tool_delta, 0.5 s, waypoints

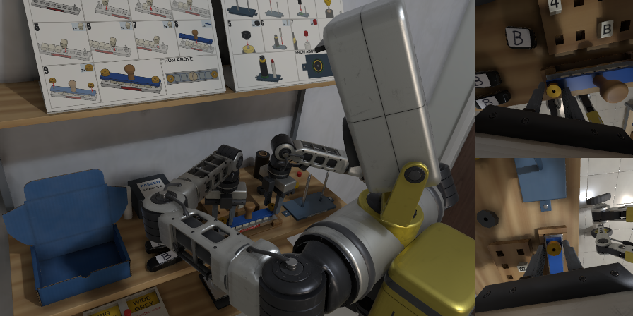R 174 707 886, 0 100 0, 60 0 -80, 34. L 23 705 803, 0 100 0, 100 0 9, 34. Base. Camera 774, 5 52 85, 100 -9 0

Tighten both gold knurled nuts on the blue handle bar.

R500500500500500480499 L500500500500500481499 B500500500
